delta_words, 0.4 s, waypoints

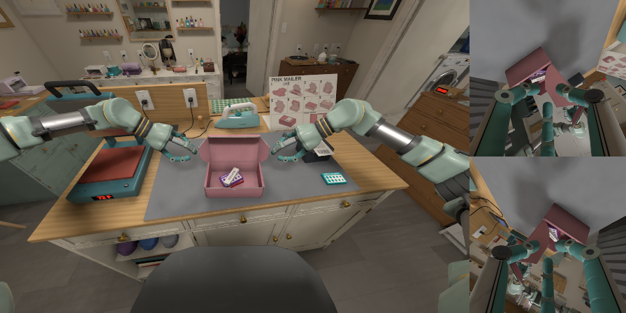R 157 379 428, -71 69 11, -4 11 -99, 29, tips 0 -23 146, 19 11 147, -19 11 146. L -161 378 427, 71 70 12, -6 -11 99, 31, tips 0 24 146, 20 -12 146, -20 -12 146. Base. Head -1 43. Camera 1403, 0 68 73, 100 0 0

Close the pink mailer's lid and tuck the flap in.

R right 2 down 3 away 15 tipaway 7 ccw 19 open 2t500500500i501501500m499501500 L left 2 down 4 away 14 tipaway 8 cw 19 open 1t500501500i500500500m500500500 B500500500 E499500
